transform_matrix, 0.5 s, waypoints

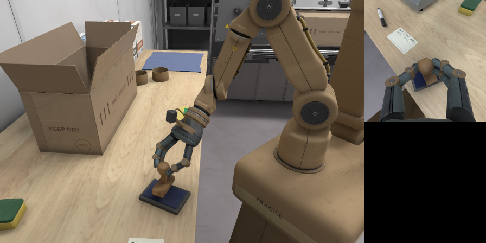R 340 -173 100, 76 7 -65, 9 -100 -1, 21, tips 0 -18 122, 10 18 123, -10 17 123. Camera 609 221 514, -54 -66 -52, -77 63 -1
matrix: 0.645 0.085 0.759 0.340 0.047 -0.996 0.072 -0.173 0.763 -0.011 -0.647 0.100; gripper: 0.021; thumb: 0.000 -0.018 0.122; index: 0.010 0.018 0.123; middle: -0.010 0.017 0.123

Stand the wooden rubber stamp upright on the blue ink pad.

matrix: 0.638 0.085 0.765 0.340 0.024 -0.996 0.091 -0.176 0.769 -0.040 -0.638 0.084; gripper: 0.006; thumb: 0.000 -0.004 0.117; index: 0.010 0.007 0.119; middle: -0.010 0.007 0.120
